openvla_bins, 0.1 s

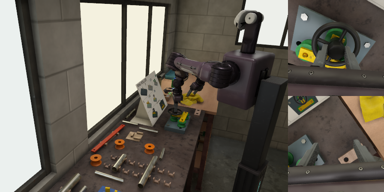R 382 -17 1811, -34 67 65, 76 -20 61, 76. L 233 99 1673, -5 93 37, 2 -37 93, 35. Base. Camera 822, 4 -93 -37

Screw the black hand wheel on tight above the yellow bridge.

128 128 128 128 128 128 176 128 128 128 126 165 142 0 128 128 128
